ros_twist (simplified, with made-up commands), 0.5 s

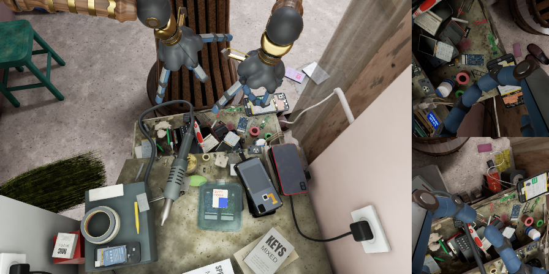R 440 -11 964, -6 30 -95, 86 51 11, 22, tips 0 -21 163, 146 0 157, 0 21 163, -146 0 158. L 533 147 940, 2 -17 -98, -91 -40 5, 0, tips 0 9 162, 121 0 175, 0 -11 162, -121 0 175. Camera 1002 -25 1721, -40 3 -92, 10 99 -1

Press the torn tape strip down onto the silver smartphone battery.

right_twist: {linear: {x: -0.092, y: 0.117, z: -0.161}, angular: {x: -0.32, y: -0.40, z: -0.47}}
right_gripper: {position: 0.022}
right_thumb: {thumb_x: 0.000, thumb_y: 0.000, thumb_z: 0.000}
right_index: {index_x: 0.000, index_y: 0.000, index_z: 0.000}
right_middle: {middle_x: 0.000, middle_y: 0.000, middle_z: 0.000}
right_ring: {ring_x: 0.000, ring_y: 0.000, ring_z: 0.000}
left_twist: {linear: {x: -0.057, y: 0.121, z: -0.132}, angular: {x: 0.11, y: -0.03, z: 0.26}}
left_gripper: {position: 0.000}
left_thumb: {thumb_x: 0.000, thumb_y: 0.000, thumb_z: 0.000}
left_index: {index_x: 0.000, index_y: 0.000, index_z: 0.000}
left_middle: {middle_x: 0.000, middle_y: 0.000, middle_z: 0.000}
left_ring: {ring_x: 0.000, ring_y: 0.000, ring_z: 0.000}
